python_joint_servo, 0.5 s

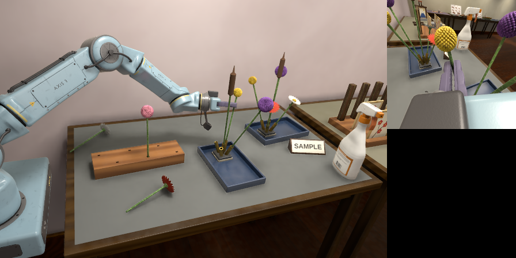R joints -35 63 -21 73 -130 56 116, 817 189 184, 93 -36 -1, -33 -88 35, 5. Torso joints 511. Base. Camera 330 -659 628, 32 80 -50, 94 -33 7
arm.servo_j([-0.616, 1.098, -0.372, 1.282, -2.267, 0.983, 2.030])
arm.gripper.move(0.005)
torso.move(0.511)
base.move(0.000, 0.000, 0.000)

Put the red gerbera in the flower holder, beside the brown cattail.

arm.servo_j([-0.616, 1.098, -0.371, 1.280, -2.259, 0.982, 2.020])
arm.gripper.move(0.018)
